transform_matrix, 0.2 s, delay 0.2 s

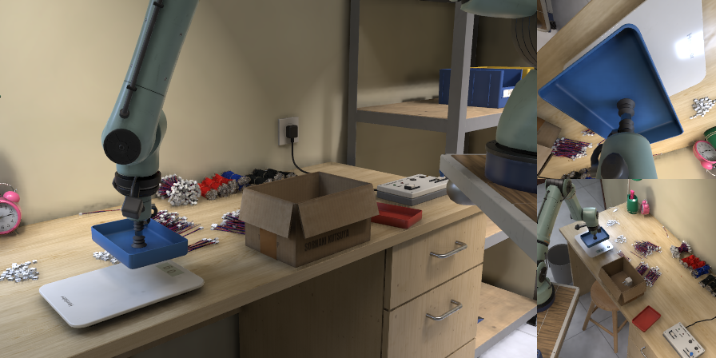R 844 -178 75, 9 -8 -99, 89 45 5, 0. Camera 562 594 382, 9 -97 -24, -100 -9 -1
matrix: -0.446 0.890 0.093 0.844 0.888 0.453 -0.078 -0.178 -0.112 0.048 -0.993 0.075; gripper: 0.000

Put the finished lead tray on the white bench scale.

matrix: -0.447 0.889 0.097 0.877 0.887 0.454 -0.078 -0.150 -0.113 0.052 -0.992 0.039
